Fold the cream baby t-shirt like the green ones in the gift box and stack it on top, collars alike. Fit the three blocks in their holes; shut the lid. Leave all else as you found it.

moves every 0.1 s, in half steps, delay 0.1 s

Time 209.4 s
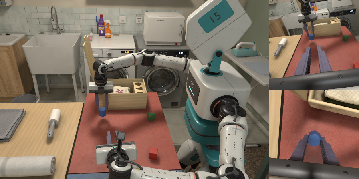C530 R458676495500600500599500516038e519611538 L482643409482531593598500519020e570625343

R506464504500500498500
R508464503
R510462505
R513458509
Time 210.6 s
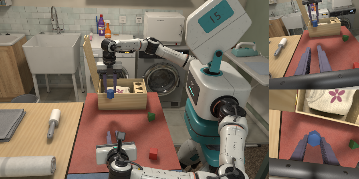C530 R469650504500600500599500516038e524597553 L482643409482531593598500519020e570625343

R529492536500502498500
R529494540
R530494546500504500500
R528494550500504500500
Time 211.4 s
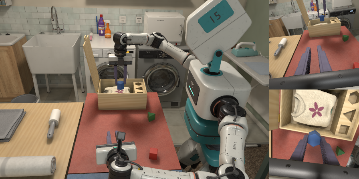C530 R482647523500600499599500513038e534596575 L482643409482531593598500519020e570625343

hold
R500500498
R502500504
R512498523500502500500
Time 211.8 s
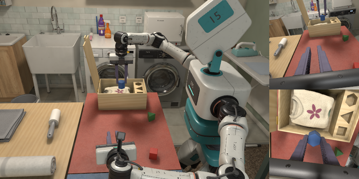C530 R483647524501600500599499512038e534596576 L482643409482531593598500519020e570625343

R524498544500504500500
R530498554
R530498554500502500500
R530498550500502500500
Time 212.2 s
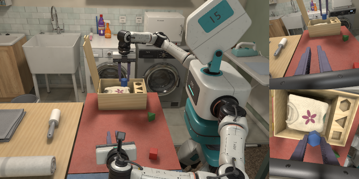C530 R487646532500600500599500511038e539597583 L482643409482531593598500519020e570625343

R530500546e535500535
R532502548e537504535
R534502549
R534504549
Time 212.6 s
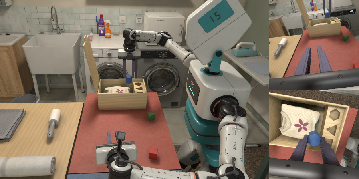C530 R494646543500600499600500510038e547599592 L482643409482531593598500519020e570625343

R534506547
R534506545
R531508542
R527510536
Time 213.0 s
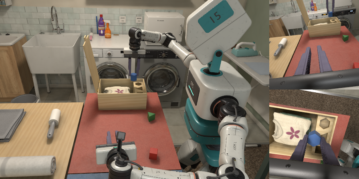C530 R501648553500600499600500510038e556603600 L482643409482531593598500519020e570625343

R522510530
R518510523
R514510519
R511510513
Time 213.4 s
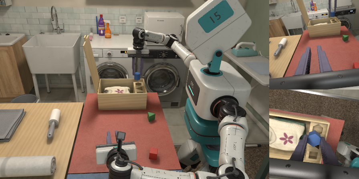C530 R506650560500600499600500510038e562606604 L482643409482531593598500519020e570625343

R507514509
R504520506500502500500
R504524504
R502526502
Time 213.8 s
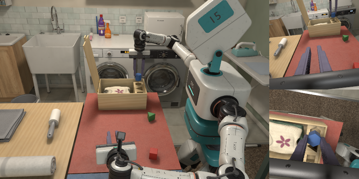C530 R508653563500600499600500509038e565608606 L482643409482531593598500519020e570625343

R500526502
R500516502
hold
hold
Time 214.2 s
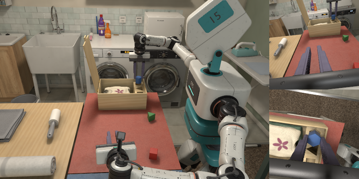C530 R508658563500600499600500509038e566610607 L482643409482531593598500519020e570625343

hold
R500502498
R502506498
R502508498502500500500
R502510500
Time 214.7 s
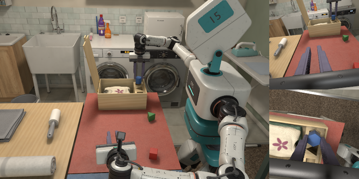C530 R508659563500600499600500509038e566610607 L482643409482531593598500519020e570625343

R500510500
R500510500
R500510500
R500510500
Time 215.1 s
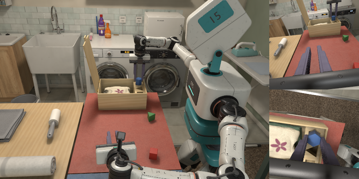C530 R509661563500600500600500509038e566611607 L482643409482531593598500519020e570625343

R500508500
hold
hold
hold
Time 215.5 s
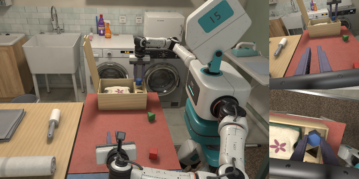C530 R509662563500600500600500509038e567612607 L482643409482531593598500519020e570625343

R500500500500500500521
hold
hold
hold
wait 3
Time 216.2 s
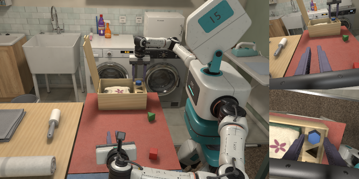C530 R509662563500600500600500509059e567612607 L482643409482531593598500519020e570625343

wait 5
R500486498500502500500
R502472494e498482496
R501468492500504500500e494484494
R501474490500506500500e494486494
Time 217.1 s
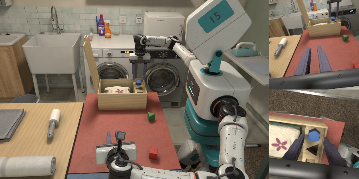C530 R509659562500600500600500508059e566610607 L482643409482531593598500519020e570625343

R503484488500510500500e494488494
R505492484500514500500e494494496
R506496477500516500500
R506498471500516500500
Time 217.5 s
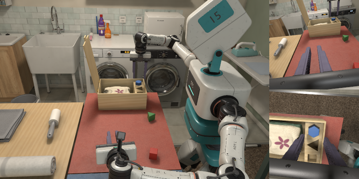C530 R510655559500600500600500499059e565608606 L482643409482531593598500519020e570625343

R507496465500518500500
R509496461500520500500
R512496455498522500500
R512496449498522500500
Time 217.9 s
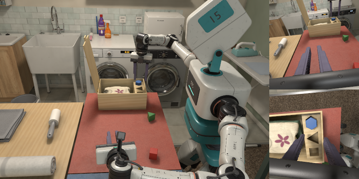C530 R511655551500600501599500485059e562606604 L482643409482531593598500519020e570625343

R512498445500522500500
R515500441500522498500
R515500439500524500500e474476476
R515498439498524500500e474476474
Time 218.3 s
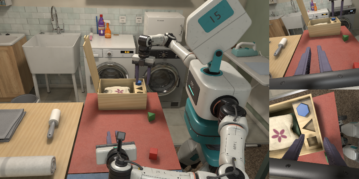C530 R515654538500600500595500468059e556603600 L482643409482531593598500519020e570625343

R515498439498524500500e472476470
R515500439500524500500
R517502438500524500500
R519506436498524500500
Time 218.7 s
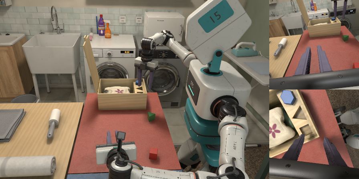C530 R518654525500600501587500451059e550597593 L482643409482531593598500519020e570625343

R519510434498522500500
R519514434498522500500
R517518436500522500500e470478454
R516520443500520500500e474480456
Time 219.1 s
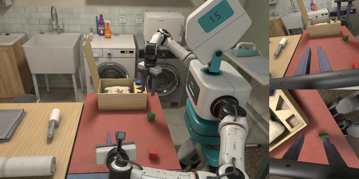C530 R522657510500600500577500436059e543593584 L482643409482531593598500519020e570625343

R514520453498520500500e479488466
R511522465498518498500
R508526475498514500500
R504530480500508500500
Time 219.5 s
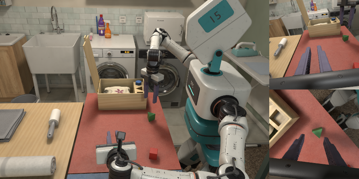C530 R525661501500600500567500426059e537590576 L482643409482531593598500519020e570625343

R503532484500506500500
R501536488
R503540492498504500500
R502538494
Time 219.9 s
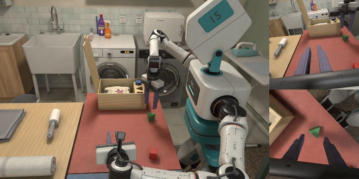C530 R526669498500600500564500423059e534591572 L482643409482531593598500519020e570625343

R502534496500502500500
R500530498500502500500
R500518500
R500506500
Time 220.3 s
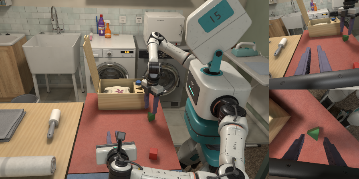C530 R526676497501600500563500422059e532595571 L482643409481531593598500519020e570625343

hold
hold
R500504504
R503510510
R503516510
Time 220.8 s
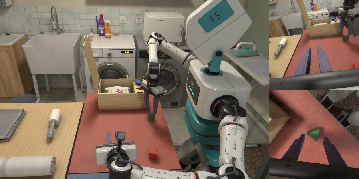C530 R526677498500600500563500422059e532595571 L482643409481531593598500519020e570625343

R501520508500500502500
R502524506
R500524502e498504498
R500520500
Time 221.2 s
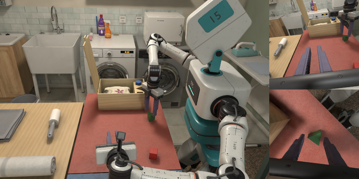C530 R527682499500600500563500422059e532597572 L482643409481531593598500519020e570625343

R500516500
R500510500
hold
hold
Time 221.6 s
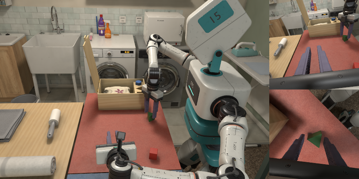C530 R527685499500600500563500422059e531598572 L482643409482531593598500519020e570625343

hold
R500500500500500500494
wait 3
R500500500500500500494
hold
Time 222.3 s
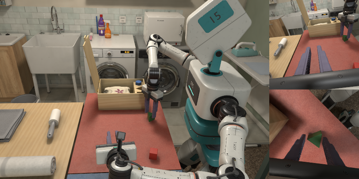C530 R527685499500600500563500422047e531598572 L482643409482531593598500519020e570625343

R500500500500500500494
hold
R500500500500500500494
hold
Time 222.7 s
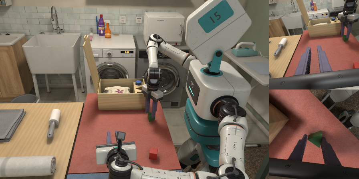C530 R527685499500600500563500422042e531598572 L482643409482531593598500519020e570625343

R500500500500500500494
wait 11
R500488500
R500478500
R500472500
R500468500
